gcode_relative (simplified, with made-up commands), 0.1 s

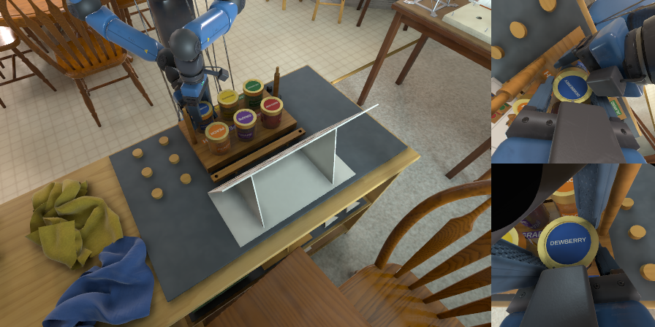R 372 -133 63, 78 7 -62, 9 -100 0, 73. L 372 -133 119, 0 1 -100, -72 69 1, 71. Base. Camera 974 -312 723, -48 26 -84, 53 85 -4

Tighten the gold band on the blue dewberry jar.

T1 G91 G1 X0.0 Y0.0 Z0.0 A0.0 B0.0 C0.0 S62.7
T2 G91 G1 X0.0 Y0.0 Z0.5 A-0.1 B-0.2 C-2.0 S61.2
